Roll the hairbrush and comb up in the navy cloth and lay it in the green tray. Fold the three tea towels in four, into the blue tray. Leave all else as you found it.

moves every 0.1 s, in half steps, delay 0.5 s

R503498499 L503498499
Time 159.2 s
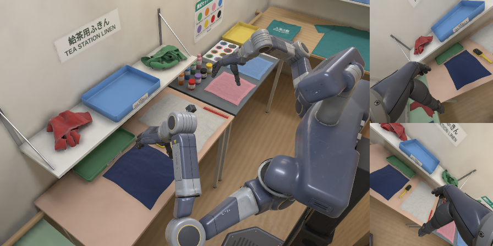C546 R545688497500600500415500553096t515488623i521606624m504606625r487607622l472604602e625674523 L476698409500600500585500447096t515512623i521394624m504394625r487393622l472396602e500684325

hold
R500500496497500501500
R498502490494500504500
R493504486489502506500e504506502
R489506480484502508500e511500500
R487506475480502511500e509504499
R484504470476502512500e506508500
R480504464471504514500e506510500
R478502459463506515500e508514501
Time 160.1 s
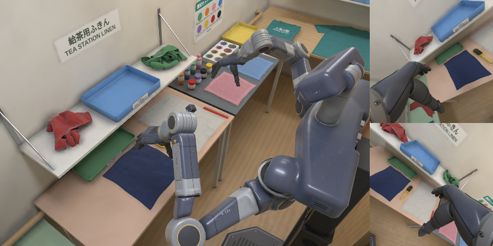C546 R544689496498600495415501553096t515488623i521606624m504606625r487607622l472604602e625674523 L476697409500600500585500447096t515512623i521394624m504394625r487393622l472396602e500684325

R478498454458508517500e511514500
R479492452452508517500e515514500
R478486450446510517500e515516500
R478478450439512516500e515518500
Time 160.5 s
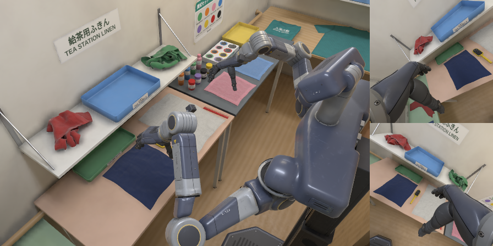C546 R539690489489597477416503555096t515488623i521606624m504606625r487607622l472604602e627675523 L476698409500600500585500447096t515512623i521394624m504394625r487393622l472396602e500684325

R479470450435514516500e518518499
R480460455429516516500e518522499
R481450462421518513500e520524499
R483442473416518511500e520520498
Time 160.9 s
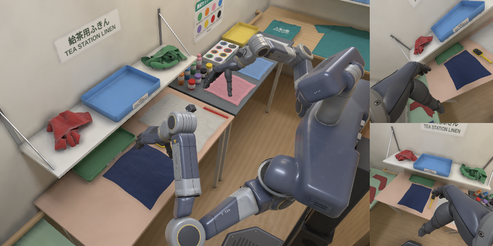C546 R532687475473576442419515557096t515488623i521606624m504606625r487607622l472604602e630678523 L476698409500600500585500447096t515512623i521394624m504394625r487393622l472396602e500684325

R485434489409518510500e523524497
R487428505403520510500e526524495
R490426524399520508500e524524495
R494428545394520506500e522526494
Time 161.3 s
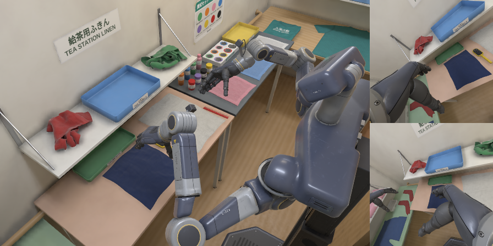C546 R527678466459538417423535554096t515488623i521606624m504606625r487607622l472604602e634683523 L476697409500600500585500448096t515512623i521394624m504394625r487393622l472396602e500684325

R498436568390520504500e525526493
R502446590387520506500
R510462608386520509500
R517482622383520510500
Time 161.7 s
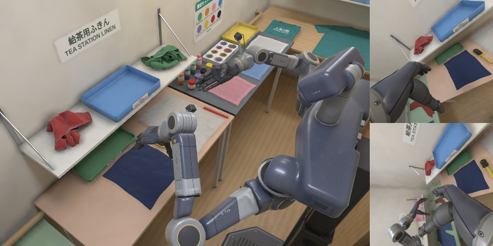C546 R523660467446472421426561528096t515488623i521606624m504606625r487607622l472604602e640687522 L476697409500600500585500447096t515512623i521394624m504394625r487393622l472396602e500684325

R524502635382520514500
R533526641383522517500e518526488
R541554638384524519500e522518489
R552576632385528522500e518518488
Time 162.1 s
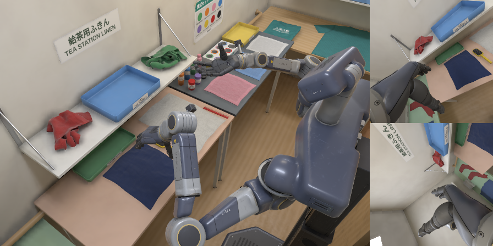C546 R523646489441422478424563483096t515488623i521606624m504606625r487607622l472604602e645693520 L476698409500600500585500447096t515512623i521394624m504394625r487393622l472396602e500684325

R562598623388532525500e521524487
R572616608391534529500e519524484
R579630591394540532500e516520487
R583638577396544537500e511516489
